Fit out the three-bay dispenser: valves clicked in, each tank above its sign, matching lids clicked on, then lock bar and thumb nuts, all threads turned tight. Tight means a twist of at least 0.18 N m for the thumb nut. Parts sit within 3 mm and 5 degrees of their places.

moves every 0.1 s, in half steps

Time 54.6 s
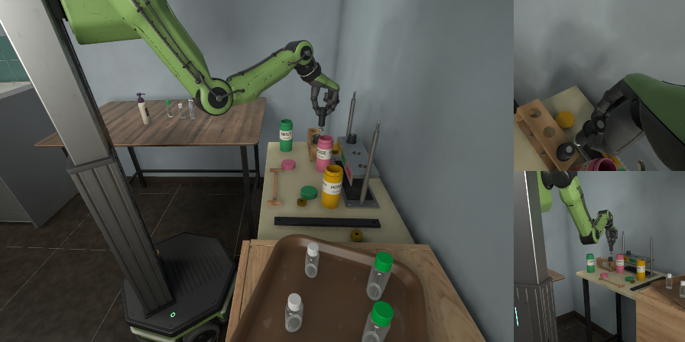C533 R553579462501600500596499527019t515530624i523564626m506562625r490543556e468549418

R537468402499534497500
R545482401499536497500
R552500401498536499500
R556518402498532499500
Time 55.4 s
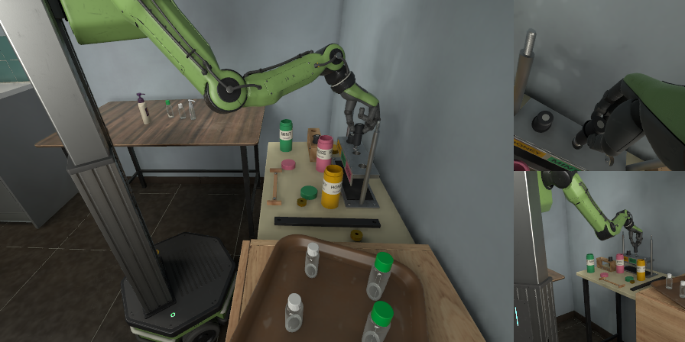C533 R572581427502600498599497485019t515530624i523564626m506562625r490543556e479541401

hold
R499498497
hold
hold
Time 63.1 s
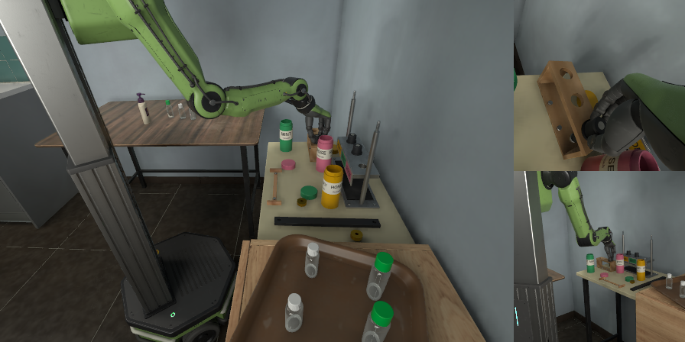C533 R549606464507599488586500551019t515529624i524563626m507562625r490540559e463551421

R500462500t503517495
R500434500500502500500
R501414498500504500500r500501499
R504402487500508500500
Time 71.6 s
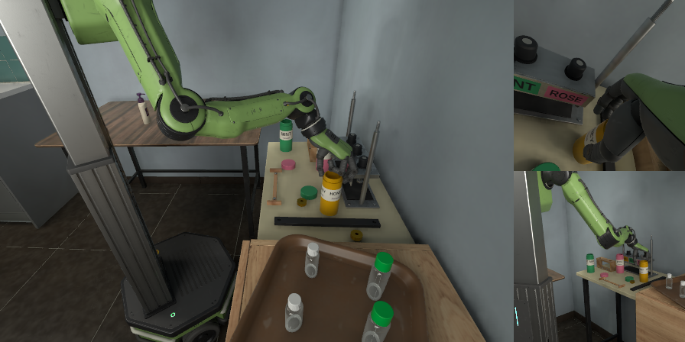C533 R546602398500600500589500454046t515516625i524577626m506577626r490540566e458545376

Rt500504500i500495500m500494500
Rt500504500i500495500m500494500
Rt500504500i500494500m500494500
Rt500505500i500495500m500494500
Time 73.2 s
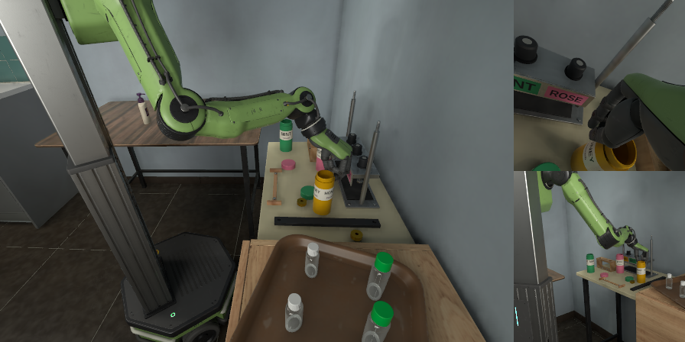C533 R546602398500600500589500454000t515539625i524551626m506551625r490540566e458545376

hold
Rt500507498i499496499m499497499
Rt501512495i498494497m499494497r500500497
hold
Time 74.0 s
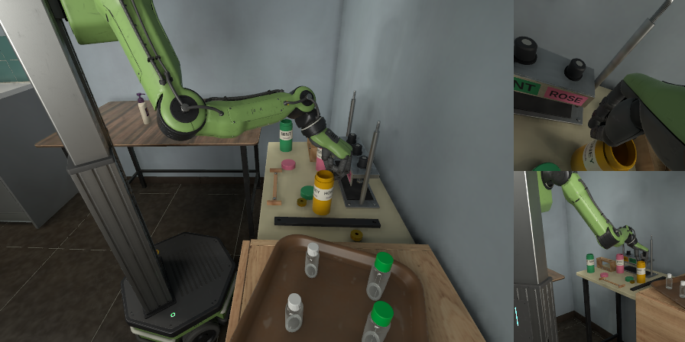C533 R547601398500600500588500453000t515541624i524552626m506551625r490540561e458545376

R506466506500508500500t500474502i503528502m501523502r500500504
R505456506500512500500t500467500i501530500m500533500r500500505
R501452503500516500500i499519499m500525499
R495450496500520500500i498512498
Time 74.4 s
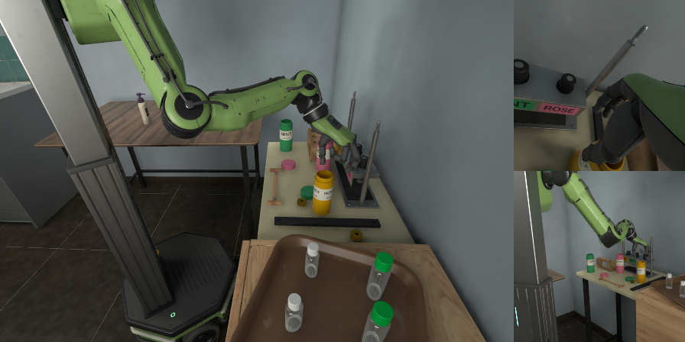C533 R547592399500600500584500445058t515510625i525581626m507584626r490540566e461544376

R487458488500524500500
R474474477500526500500
R465490472500526500500
R463498472500526500500
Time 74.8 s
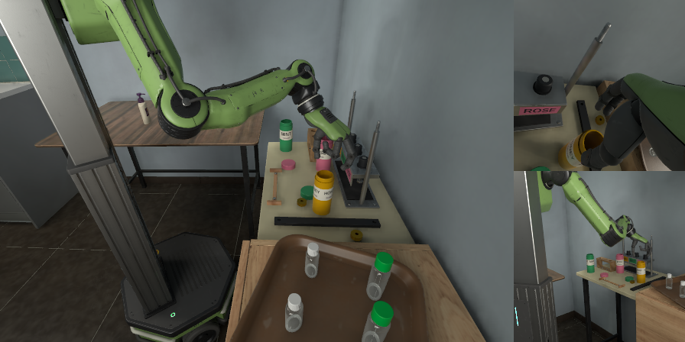C533 R542587394500600500572500431065t515507624i524586626m507586626r490540566e460542372

R472500477500522500500
R485500487500514500500
hold
hold
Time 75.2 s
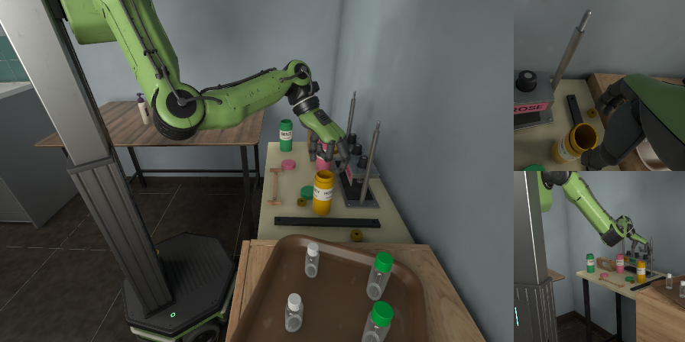C533 R539587392500600500566500425065t515507624i524586626m507586626r490540566e459541370

R499522502499486502500
R497544501499474502500
R498556499500470500500
R500554500501470498500
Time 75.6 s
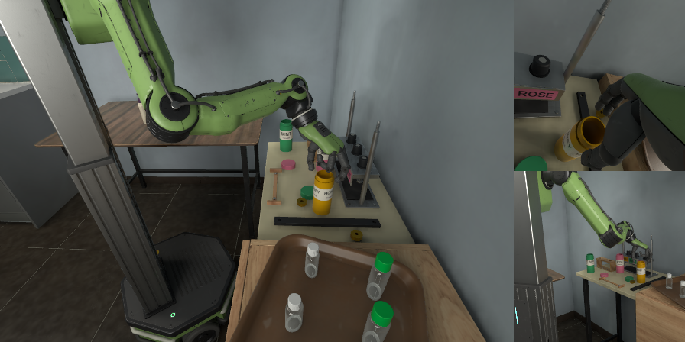C533 R539596392500600500577500437065t515507624i524586626m507586626r490540566e456542369

R500546500500476500500
R499532502500484500500
R499516502500492500500
hold
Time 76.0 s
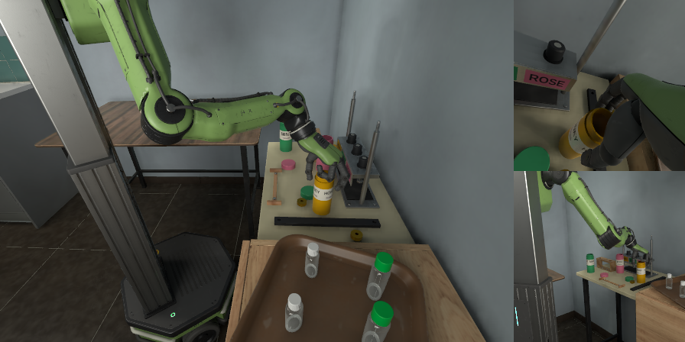C533 R539602392500600500584500445065t515507624i524586626m507586626r490540566e453543369

R500500500
hold
Rt500506500i500496500m500496500
Rm500495500
Rt500506500i500495500m500495500
Rt500505500i500495500m500495500
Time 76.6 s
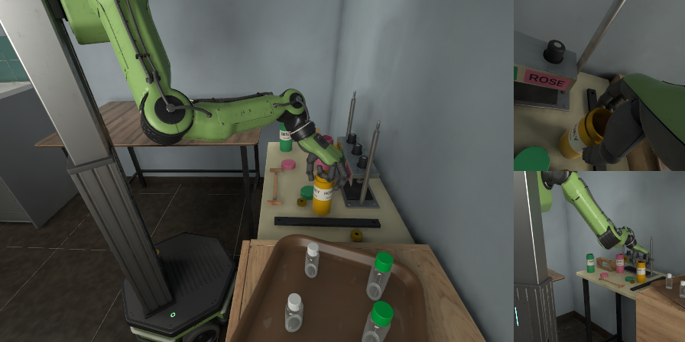C533 R539602392500600500584500445055t515512624i524582626m507582626r490540566e453543369

Rt500504500i500495500m500494500
Rt500504500i500495500m500494500
Rt500504500i500495500m500498500
Rt500499500i500498500m500500499
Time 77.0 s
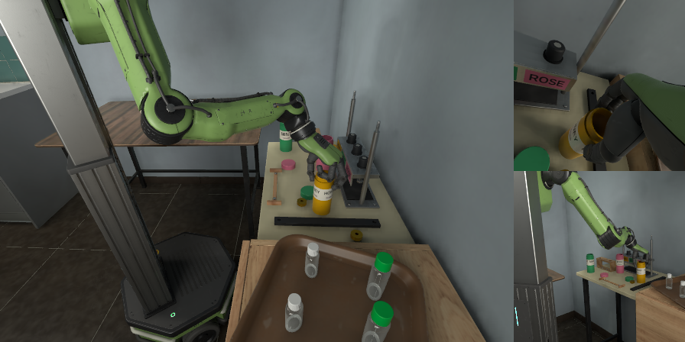C533 R539602392500600500584500445048t515515624i524577626m507577626r490540566e453543369

Rt500506500i500497500m500496499r500500499
Rt501513498i499495499m500493498r500500497
Rt501519497i499492499m499491498
Rr500500497
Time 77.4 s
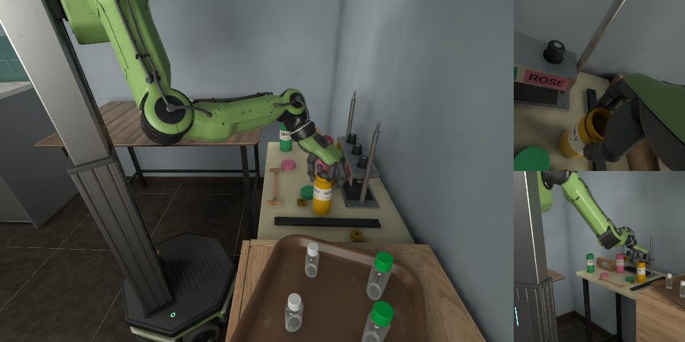C533 R539602392500600500584500445045t515516624i524576626m506576625r490540563e453543369

Rt501518497i499490499m500490498r500500497
Ri499490498
Rr500500497
R500498500
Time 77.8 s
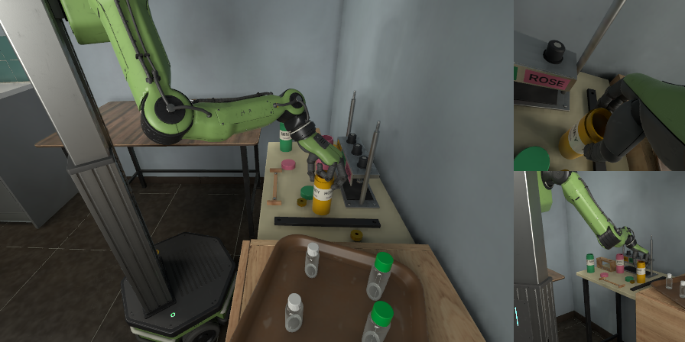C533 R539602392500600500584500445045t515516624i524576625m506576625r490540560e453543369

R500490500500504500500r500501497
R501478504500506500500
R508462521
R517446541500498500500r500501498
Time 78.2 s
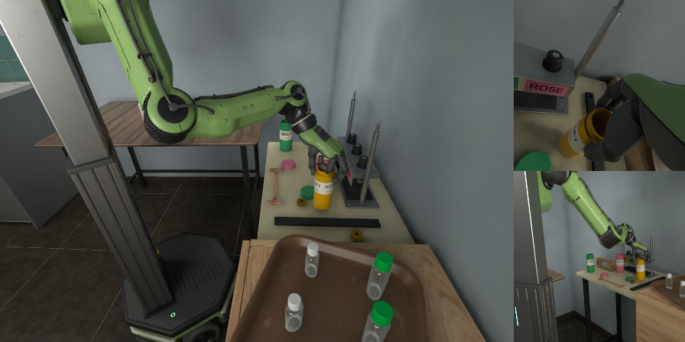C533 R540596394500600500582500443045t515516624i524576625m506576625r490541557e454543370

R525434562500490500500
R532428573500484500500
R536428578502478501500
R540430581502476501500
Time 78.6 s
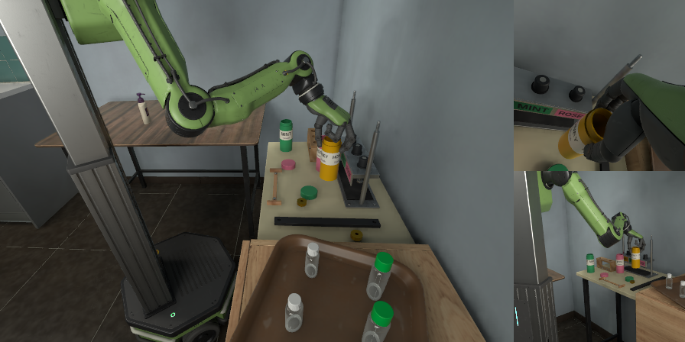C533 R547581409500600500589500454045t515516624i524576625m506576625r490542556e462544378

R543434583503474499500
R547438584503472499500
R551446585500470500500
R557454587500468500500
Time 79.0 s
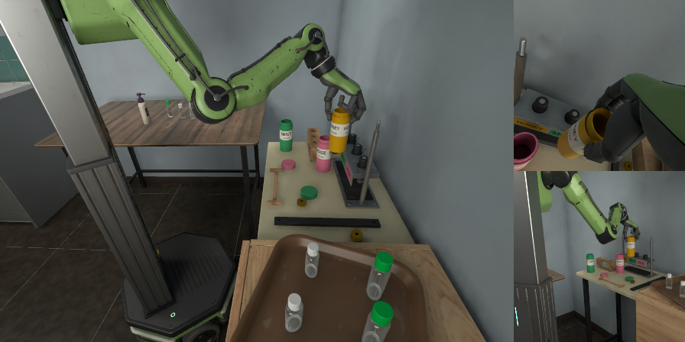C533 R557569427500600501596501473045t515516624i524576625m506576625r490542556e472544393

R563466587502470501500
R568476584503470499500
R564494570501474498500
R555508553501480498500
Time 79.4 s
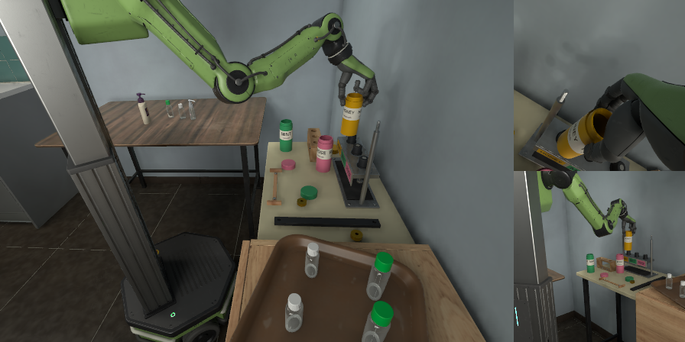C533 R571566442499600501600501493045t515516624i524576625m506576625r490542556e483539410

R533510529
hold
R500500500500500500500
hold
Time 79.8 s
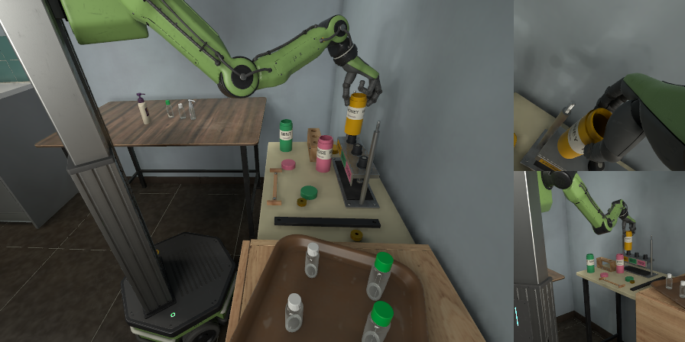C533 R574567445499600501600501496045t515516624i524576625m506576625r490542556e485537413

hold
R499506502496494499500t503523495i499489498m499488497r500501500
R499514502494488498500t504537488i498482496m499482494r500501501
R497526501494490498500t505546483i497477494m499477492
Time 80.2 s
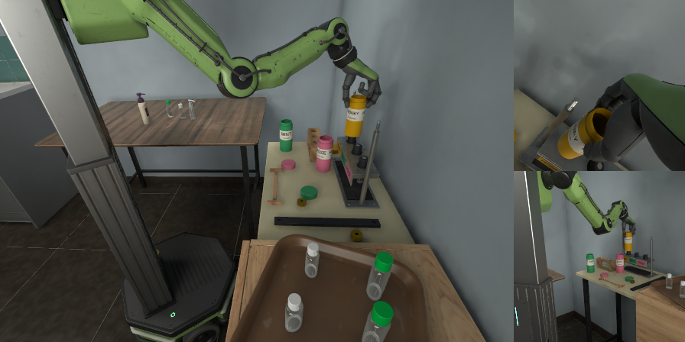C533 R574569445500600499600500501043t515517624i524576625m506575625r490543556e485537414

R498532499496494499500
R498532499498496499500t505546482i497475493m500476491r500500499
R500530500
R498536499
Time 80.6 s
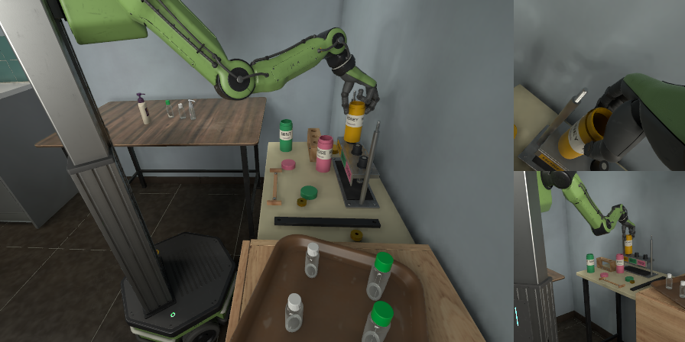C533 R574574445501600498600499504043t515518624i524576625m506575625r490543556e484538414

R499540497499500502500
R499540496499498502500
R497540495
R495540494
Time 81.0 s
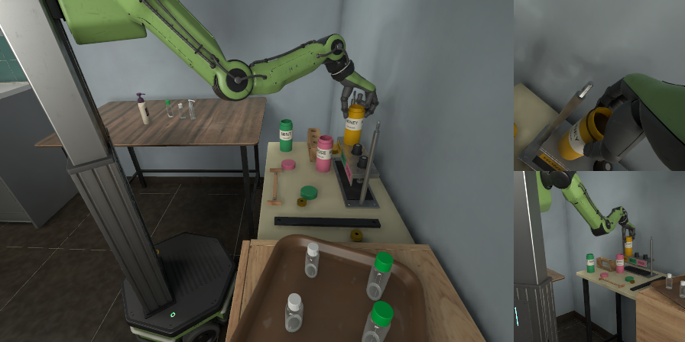C533 R574577445503600498600497505043t516517624i524575625m506575625r490543556e483539414

hold
R497538495
hold
Rt503537489i498482496m500482495
R497530495t501513498i499494499m500494499
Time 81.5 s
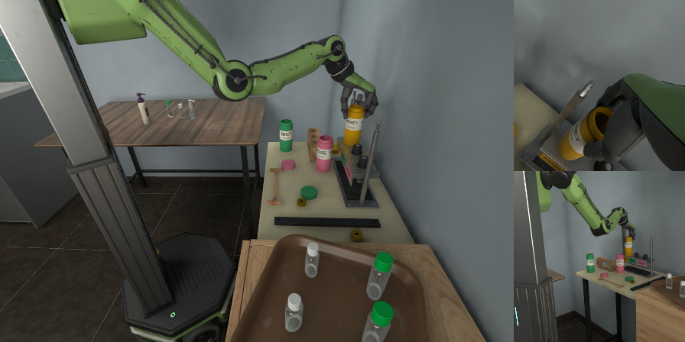C533 R574577445503600498600497505043t515517624i524575625m505574624r490543556e483539413

R499524497t500499500i500501500m500501500
R499516497t500498500i500502500m500502500
R500502500t500497500i500502500m500503500
R500488500t500497500i500503500m500503500
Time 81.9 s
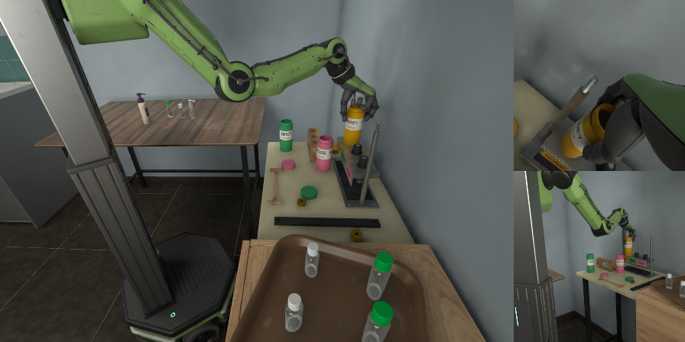C533 R574579445500600498600500505049t516514624i524577625m505577625r490543556e483539414

R499482502t500489499i500511500m501511500r500498504
Rt500492500i500509501m501508501r500499505
Rt500496500i499505500r500500506
Rr500499506
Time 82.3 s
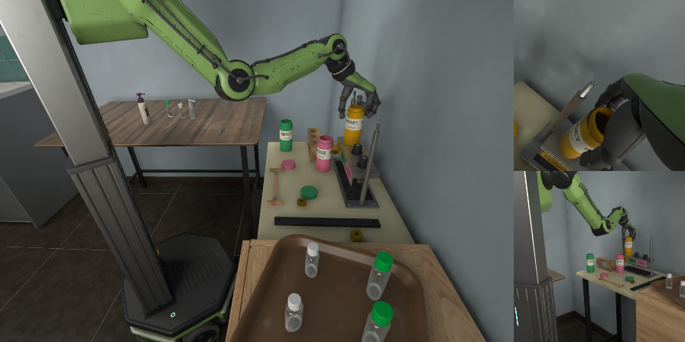C533 R574577445500600498600500504066t516505624i524587626m506586625r490542560e483539414

hold
R498494499r500499503
R500472500500502500500
R500452500500504500500r500500501
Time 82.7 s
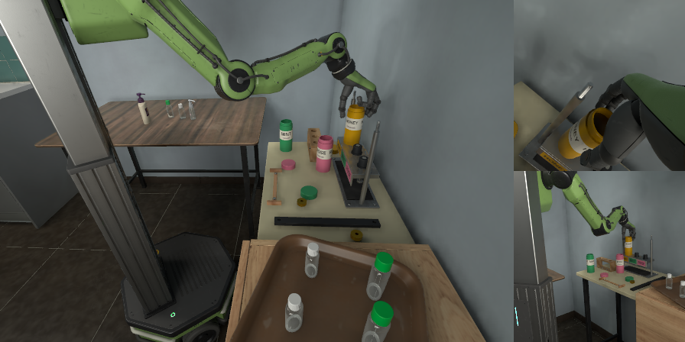C533 R574575445500600498600500504065t516506624i523586625m506586626r490541565e483539414

R496446501500504500500
R483454501t499501500
R458464508500498500500
R431476518500492500500
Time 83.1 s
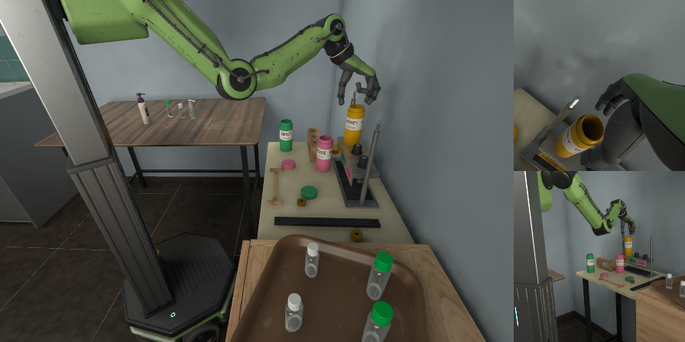C533 R570565445501600498600500503065t515507624i523586625m506586626r490540566e483539413

R413490536500484500500
R408504547501478503500
R411518558501472503500
R417526564501468503500
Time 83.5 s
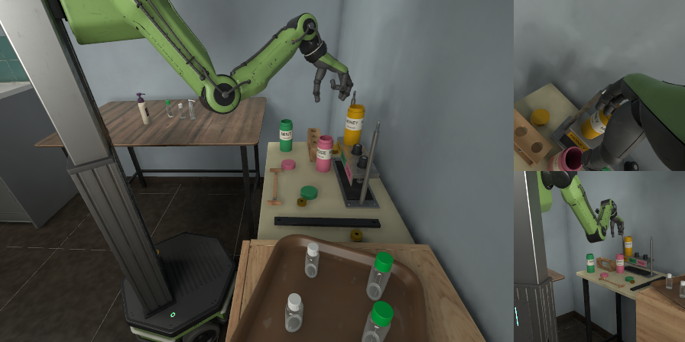C533 R552565454500600498598500517064t515507624i523586625m506586626r490540566e471547414

R424534569502466501500
R430538570502466501500
R434542572502466501500
R438546573502466501500
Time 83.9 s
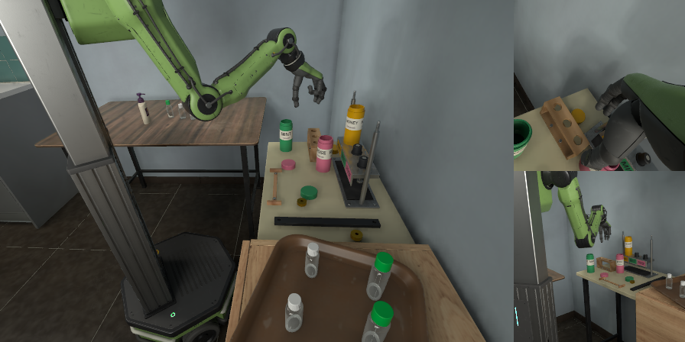C533 R537573468501600499591500541064t515507624i523586625m506586626r490540566e458553421

R439552573501466503500
R444554573501468503500
R453552563502474501500
R466546550500480500500
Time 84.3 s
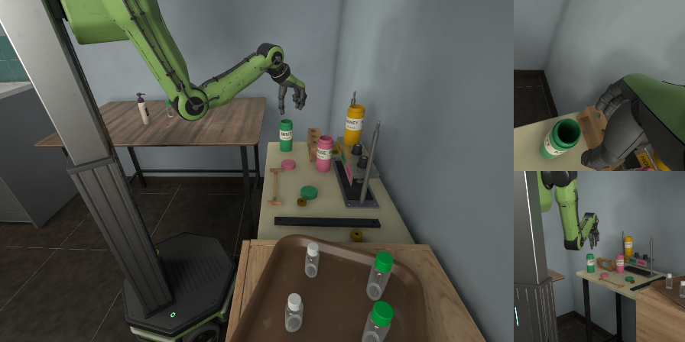C533 R526583482500600500580500560064t515507624i523586625m506586626r490540566e448554430

R480528529500488500500
hold
hold
hold
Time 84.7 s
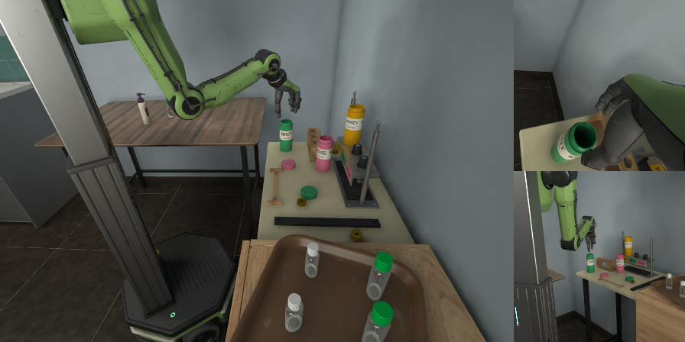C533 R523587486500600500577500564064t515507624i523586625m506586626r490540566e446554432

R500524500
R500548500500502500500
R498560499
R500554500500502500500t500501500i500499500
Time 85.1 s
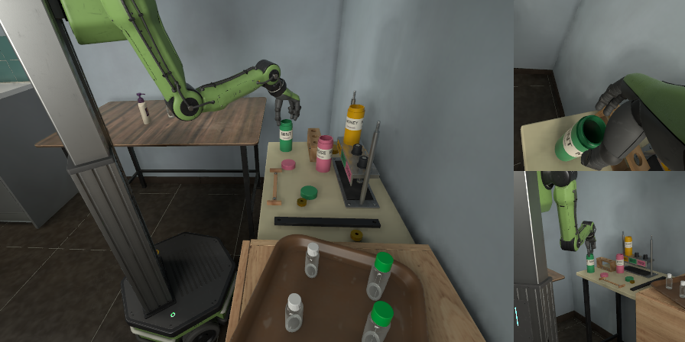C533 R523596486500600500577500564064t515507624i523586625m506586626r490540566e445555431

R500542500500502500500t501506500i500496500m500497499
R500528500t500501500i500499500m500499500
R500514500t500501500m500499500
Rt500499500i500501500
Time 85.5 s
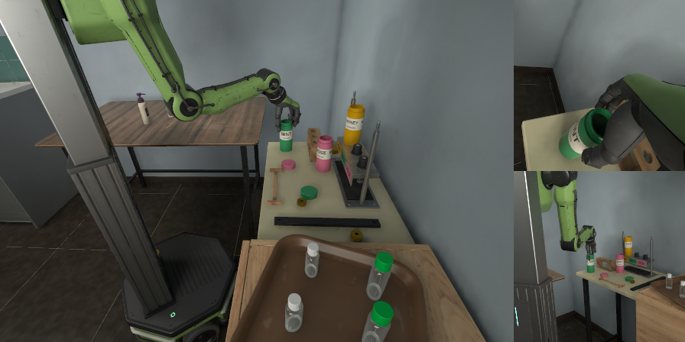C533 R523602486500600500578500563060t515510624i523585625m506585625r490540566e444555431

hold
Rt500504500i500495500m500496500
Rt500505500m500495500
Rt500505500i500495500m500495500
Rt500504500i500495500m500495500
